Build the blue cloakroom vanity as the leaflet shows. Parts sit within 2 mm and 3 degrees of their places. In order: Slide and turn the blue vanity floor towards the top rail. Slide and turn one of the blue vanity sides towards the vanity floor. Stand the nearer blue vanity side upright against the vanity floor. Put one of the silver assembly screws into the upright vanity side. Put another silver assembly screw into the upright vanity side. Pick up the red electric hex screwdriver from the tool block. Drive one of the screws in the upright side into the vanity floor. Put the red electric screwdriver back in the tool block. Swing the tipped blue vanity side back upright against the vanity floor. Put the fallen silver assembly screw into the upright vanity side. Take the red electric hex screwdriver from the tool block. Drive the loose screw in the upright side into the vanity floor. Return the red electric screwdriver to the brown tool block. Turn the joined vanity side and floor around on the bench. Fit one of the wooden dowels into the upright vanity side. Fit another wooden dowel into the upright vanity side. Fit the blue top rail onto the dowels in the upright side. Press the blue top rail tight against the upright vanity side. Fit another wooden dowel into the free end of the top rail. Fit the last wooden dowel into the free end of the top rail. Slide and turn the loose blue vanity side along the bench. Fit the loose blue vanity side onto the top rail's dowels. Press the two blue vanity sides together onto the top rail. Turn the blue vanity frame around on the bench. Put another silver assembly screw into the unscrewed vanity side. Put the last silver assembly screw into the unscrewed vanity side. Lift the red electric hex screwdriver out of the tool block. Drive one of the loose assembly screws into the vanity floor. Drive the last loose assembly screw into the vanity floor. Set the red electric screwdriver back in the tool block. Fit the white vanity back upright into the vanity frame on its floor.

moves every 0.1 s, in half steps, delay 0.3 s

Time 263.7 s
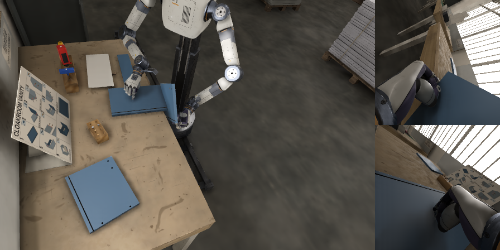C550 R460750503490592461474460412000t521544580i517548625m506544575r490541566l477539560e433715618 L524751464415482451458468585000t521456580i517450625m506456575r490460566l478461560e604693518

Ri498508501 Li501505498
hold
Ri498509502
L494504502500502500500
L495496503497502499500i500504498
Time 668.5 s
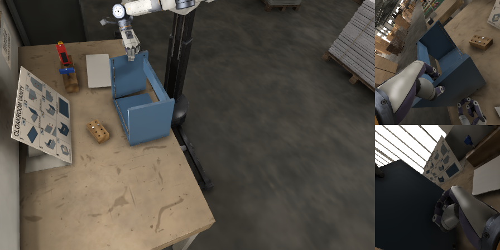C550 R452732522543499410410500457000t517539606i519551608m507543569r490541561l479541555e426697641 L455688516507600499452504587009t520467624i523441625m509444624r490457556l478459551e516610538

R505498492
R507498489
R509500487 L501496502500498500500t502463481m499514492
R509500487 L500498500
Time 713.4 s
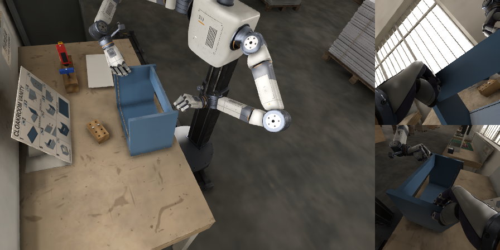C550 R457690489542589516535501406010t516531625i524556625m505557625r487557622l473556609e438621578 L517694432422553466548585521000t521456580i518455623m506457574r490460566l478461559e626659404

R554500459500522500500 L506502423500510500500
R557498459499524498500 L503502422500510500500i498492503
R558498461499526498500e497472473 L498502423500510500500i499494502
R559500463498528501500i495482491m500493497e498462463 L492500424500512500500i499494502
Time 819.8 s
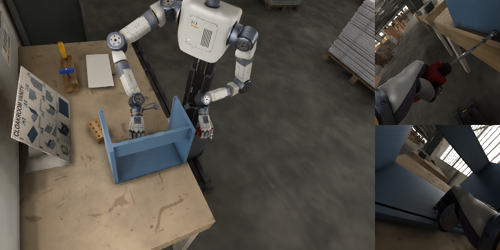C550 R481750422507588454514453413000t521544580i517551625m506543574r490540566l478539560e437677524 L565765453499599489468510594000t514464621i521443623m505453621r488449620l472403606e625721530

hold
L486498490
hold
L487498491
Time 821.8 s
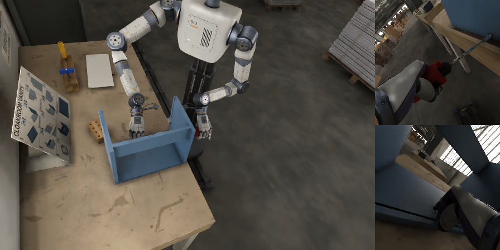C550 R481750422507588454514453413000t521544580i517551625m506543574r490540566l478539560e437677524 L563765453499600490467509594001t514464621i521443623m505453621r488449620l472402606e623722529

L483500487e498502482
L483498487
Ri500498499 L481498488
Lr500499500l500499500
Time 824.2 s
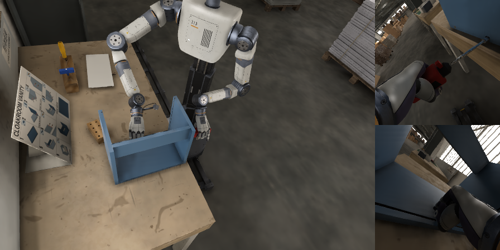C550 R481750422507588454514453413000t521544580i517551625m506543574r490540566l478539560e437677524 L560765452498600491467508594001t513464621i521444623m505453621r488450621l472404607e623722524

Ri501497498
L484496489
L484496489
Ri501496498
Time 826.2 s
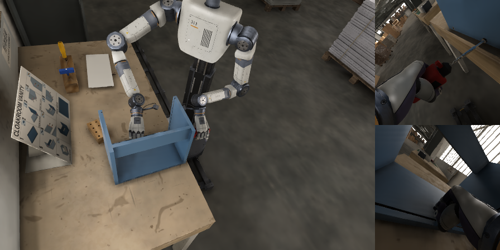C550 R481750421507588454514453413000t521544580i517551625m506543574r490540566l478539560e437677524 L559765451498600491467508594001t513464621i521444623m505453621r487449621l472410608e622722524

hold
hold
hold
L487498491
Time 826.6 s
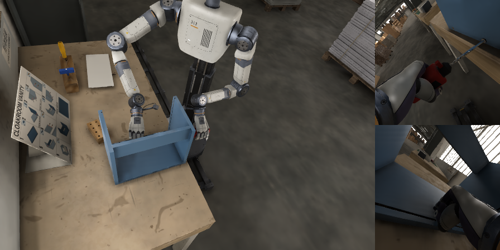C550 R481750421507588454514453413000t521544580i517551625m506543574r490540566l478539560e437677524 L559765451498600491467508594001t514464621i521444623m505453621r487449621l472411609e622722524

L486498492494500494500
Ri501495498 L486496492494498494500
Ri501495498 L484496494e489502493
Ri501495498 L485496491491500494500t504475491r501500500l500499500e496502486
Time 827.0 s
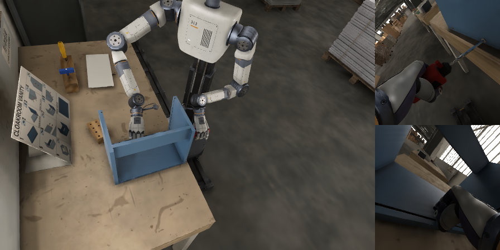C550 R481750421507588454514453413000t521544580i517551625m506543574r490540566l478539560e437677524 L559765451499600492467507594001t514464621i521444623m505453621r487449621l472411609e621723524

Ri501495498 L485496491e500500478
Ri501495498 Le501500476
Ri501495498 L484496489
Ri501495498 L484496489493502493500t504475490r500501499
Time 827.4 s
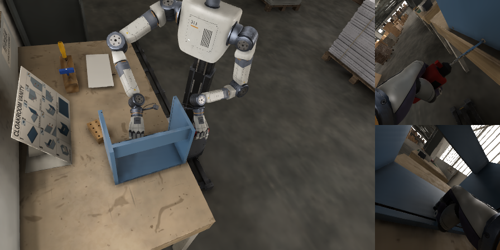C550 R481750421507588453514453413000t521544580i517551625m506543574r490540566l478539560e437677524 L558765452499600492465507593001t513465621i521444623m505453621r488449621l472410608e621723522

Ri501495498
Lt505474490r500502499l501505501
hold
hold
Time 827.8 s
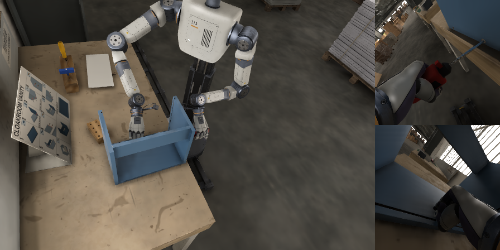C550 R481750421506588453514453413000t521544580i517551625m506543574r490540566l478539560e437677524 L558765452499600493465507593001t513465621i521444623m505453621r488450620l472409608e621723520

L486498490
R505544504i501494498 L487498491494502494500
R502544503 L490498492495502496500
L493496493498502497500
R499546503 L496496493498500497500
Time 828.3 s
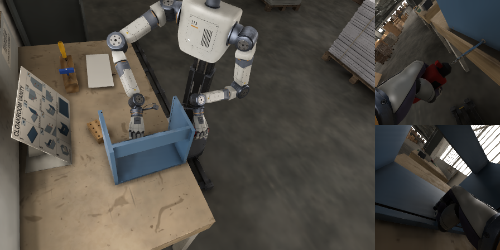C550 R481750421507588454514453413000t521544580i517551625m506543574r490540566l478539560e437677524 L558765452499600493465506593001t513465621i521444623m505453621r488450620l473413609e621723520

L497498495498500497500
L497500495498500497500
Ri501495498 L498500494499500498500
Ri501495498 L500500496500500500500
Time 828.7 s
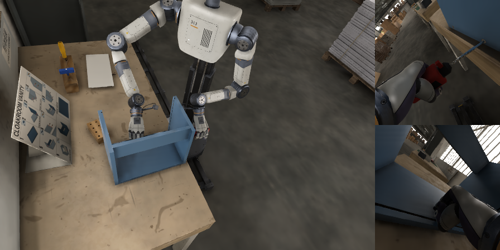C550 R481750421507588454514453413000t521544580i517551625m506543574r490540566l478539560e437677524 L558765453498600495465504593001t514465621i521444623m505453621r488450620l473413609e621722521

Ri501495498 L502500496
L506500498
L512500500497500499500
Ri501496498 L513500501
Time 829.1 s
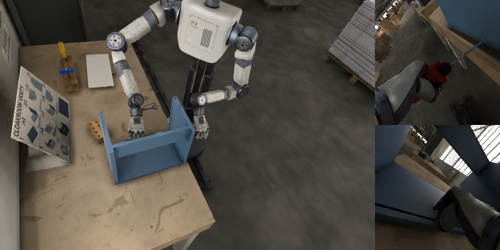C550 R481750421507588454514453413000t521544580i517550625m506543574r490540566l478539560e437677524 L558765453498600497465502594001t514465621i521444623m505453621r488450620l473414609e621722521

Ri501496498 L514502500
Lt502476490i499513495l500501500
hold
Ri501496498
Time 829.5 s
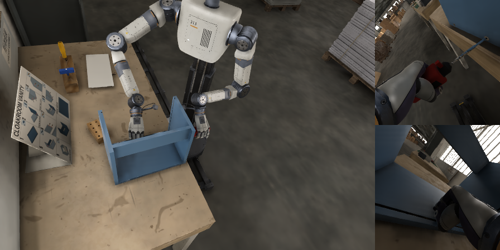C550 R481750421507588454514453413000t521544580i517550625m506543574r490540566l478539560e437677524 L560764454498600496465503594000t515464621i522444623m505454621r488450620l473414609e623722522

hold
Ri501496498
Ri501496498
Ri500497498
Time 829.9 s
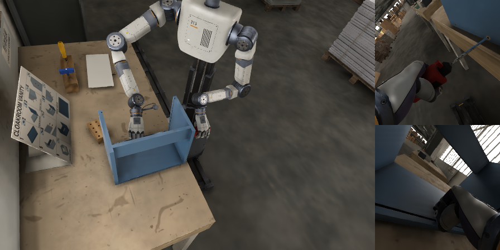C550 R481750421507588454514453413000t521544580i517550625m506543574r490540566l478539560e437677524 L560764454498600496465503593000t515464621i522444623m505454621r488450620l473414609e624722522

L498502497
Lt501476491i498512496r500502499l500502500
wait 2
R499538503 L505500497e512496497
R499528503 L514500503
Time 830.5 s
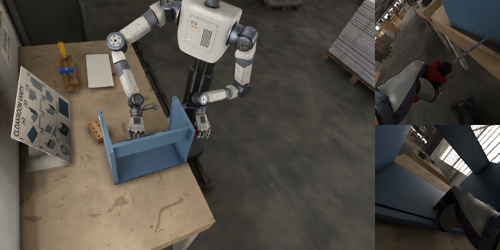C550 R481750421507588454514453413000t521544580i517550625m506543574r490540566l478539560e437677524 L561765454498600496465503593000t514464621i521444623m505454621r488450620l473415609e624722522

R499514503 L524498508501502497500
R499498503i501497499e494474490 L527494513498506497500
R498480511e486464492 L520482513492512491500
R495462522i500499499e476456503 L507472515489516486500
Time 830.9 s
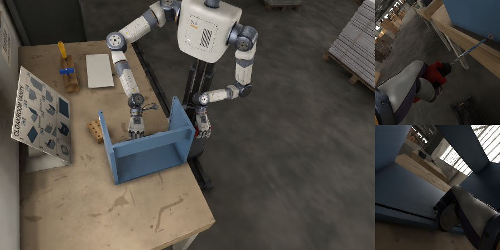C550 R481750421508589455514454412000t521544580i517550625m506543574r490540566l478539560e436675524 L563765455498600496465503593001t513464621i521444623m505454621r488450620l473416609e627721523

R493446542500502500500e465452522 L494466516485520481500
R496442557497504499500i499502501e460454537 L488464515484524479500
R502450570491512501500e463476547 L486462511482524478500
R512460575487520501500 L488462510482524478500
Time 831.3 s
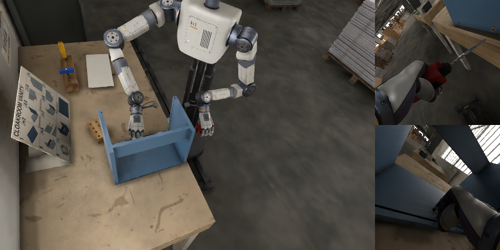C550 R480745424507590456515456411000t521544580i518546624m506543574r490540566l478539560e432667525 L566761457504599490473511596001t513464621i520444623m505454621r488450620l473416609e632719523

R520470577482528502500 L488464510483524480500
R523474578481532503500e499540539 L489464512483526480500
R526478578478534502500e507548529 L489464512484524479500
R527478580478534502500e514554522 L490464511483524477500t501475490r501501500l500501500
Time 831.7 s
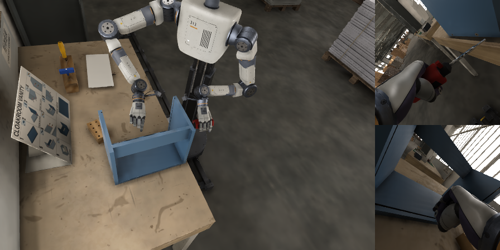C550 R481735438502587450506450414000t521544580i517548624m506543574r490540566l478539560e426666535 L564753459516596476493526596001t513464621i520444623m505454621r488450620l473416609e634719521

R527478580477534501500e522560517 L488464510483524480500
R526476574478534502500e528562511 L489466512484524482500
R522482562482528502500e529554505 L492472510488520484500
R517488546487522501500e525542503 L494480506490514488500
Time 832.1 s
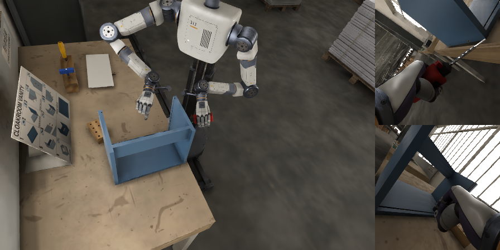C550 R485730453487578439488438423000t521544580i517548624m506543574r490540566l478539560e428676540 L562746461525589461514537592001t513464621i520444623m505453621r488450620l473417609e636718518

R509494525
hold
R500502500
hold
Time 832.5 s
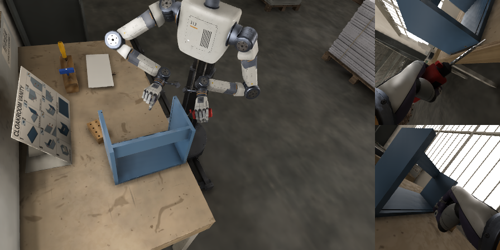C550 R489726465475571434475429434000t521544580i517548624m506543574r490540566l478539560e432684541 L560740462528582450529543586001t513464621i520444623m505453621r488450620l473417609e637717516

hold
hold
L501498502
L500496504
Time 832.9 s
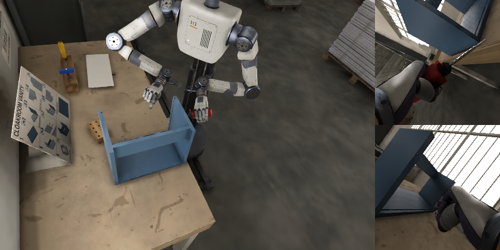C550 R489726465475571434475429434000t521544580i517548624m506543574r490540566l478539560e433684541 L561740462528582450529543586001t513464621i520444623m505453621r488450620l473417609e637717516

L502496506
hold
hold
hold
B499499499
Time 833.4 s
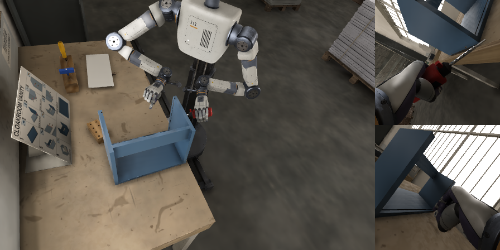C550 R489726465475571434475429434000t521544580i517548624m506544574r490540566l478539560e433684541 L561740462528582450529543586001t513464621i520444623m505453621r488450620l473417609e638716517

B496495492
B491489480
B484481467
B478473456
B474466446
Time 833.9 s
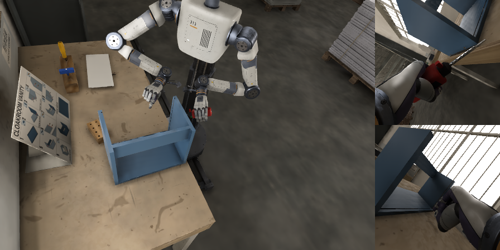C550 R486726468473571435474429434000t521544580i517548624m506543574r490540566l478539560e431684546 L558740464526582449531542585001t513464621i520444623m505453621r488450620l473417609e636716517

B471460436
B469453428
B469448424
B471444421
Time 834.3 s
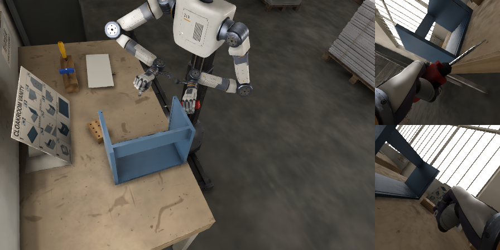C550 R466726496464571439464429439000t521544580i517548624m506544574r490540566l478539560e423684581 L536740481518582446544543579001t513464621i520444623m505453621r488450620l473417609e621716521

B474442421
B478442423
B482443425
B487448430
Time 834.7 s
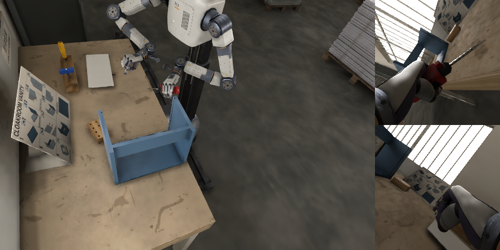C550 R439726542451571449451429449000t521544580i517548624m506543574r490540566l478539560e417684634 L504740511506582443560543567001t513464621i520444623m505453621r488450620l473417609e596716531

L502498499 B491453438
B494460448
B497468458
B499478470
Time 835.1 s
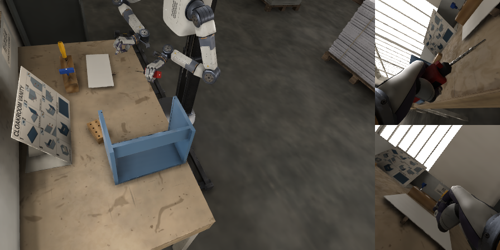C550 R420726585442571460442429460000t521544580i517548624m506543574r490540566l478539560e417684679 L477740542494582443573543554001t513464621i520444623m505453621r488450620l473417609e571717542

B499488483
hold
hold
hold
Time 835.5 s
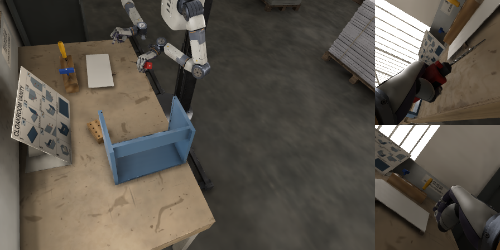C550 R413726606438571465438429466000t521544580i517548624m506543574r490540566l478539560e419684700 L465740557489582444578543546001t513464621i520444623m505453621r488450620l473417609e560716548

R500500500500502500500
hold
R499500503
hold
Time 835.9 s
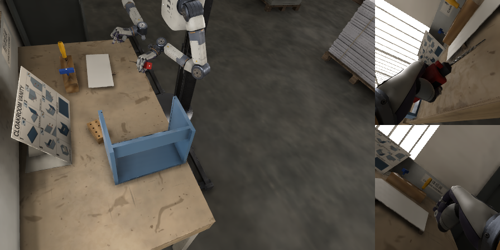C550 R413726604438571466438429466000t521544580i517548624m506543574r490540566l478539560e419685699 L466740556488582444578543547001t513464621i520444623m505453621r488450620l473417609e560716548

hold
hold
hold
hold
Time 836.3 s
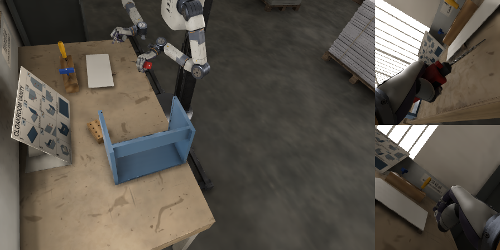C550 R413726605438571466438429466000t521544580i517548624m506543574r490540566l478539560e419685699 L466740556488582444578543546001t513464621i520444623m505453621r488450620l473417609e560716548

L486492497496506500500
L469486492491512501500
L445478485485522502500
L429472481482528505500
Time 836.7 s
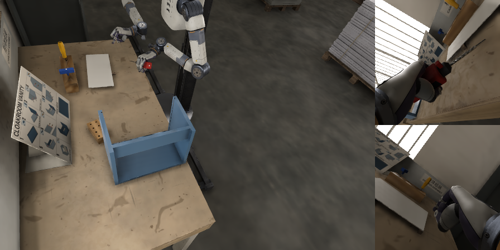C550 R413726605438571466438429467000t521544580i517548624m506543574r490540566l478539560e419685699 L465740556488581443578543545001t513464621i520444623m505453621r488450620l473417609e559716547

L421468479479530504500
L420468478476530503500e451490448
L418466479475530502500e447486446
L415464478477530501500
